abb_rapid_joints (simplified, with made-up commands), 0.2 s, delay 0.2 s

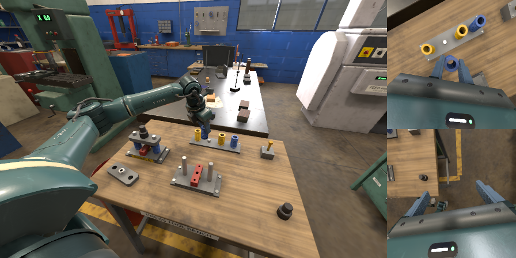R joints 73 72 -47 125 -91 93 28, 418 -279 243, 40 17 -90, 38 -92 0, 110. L joints 78 51 -71 90 -103 78 12, 575 260 132, 33 -15 -93, -43 -90 -1, 31. Torso joints 404. Base. Camera 105 45 489, 71 41 -57, 50 -86 0
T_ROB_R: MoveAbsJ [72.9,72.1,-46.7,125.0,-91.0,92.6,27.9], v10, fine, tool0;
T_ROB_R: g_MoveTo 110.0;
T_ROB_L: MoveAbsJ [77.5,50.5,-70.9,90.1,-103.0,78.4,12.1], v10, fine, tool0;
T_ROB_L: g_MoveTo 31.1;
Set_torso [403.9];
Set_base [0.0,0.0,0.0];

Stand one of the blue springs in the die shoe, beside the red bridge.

T_ROB_L: MoveAbsJ [78.5,62.0,-67.6,113.5,-100.9,85.1,30.6], v500, fine, tool0;
T_ROB_L: g_MoveTo 22.5;
Set_base [-0.1,-0.1,0.0];
